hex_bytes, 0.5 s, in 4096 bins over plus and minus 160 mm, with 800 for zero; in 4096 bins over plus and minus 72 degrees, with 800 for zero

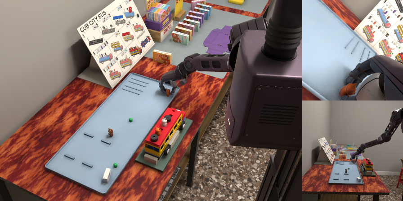R 76 958 1154, -1 100 0, -88 -1 47, 21, tips 12 23 105, 20 56 105, 5 56 105, -8 34 56, -18 33 50. Base. Camera 987, 0 66 75, 100 0 0

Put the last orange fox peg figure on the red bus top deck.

800800800800800800FFF80D80D8027F57F18038007AA801800800800800800800800800800
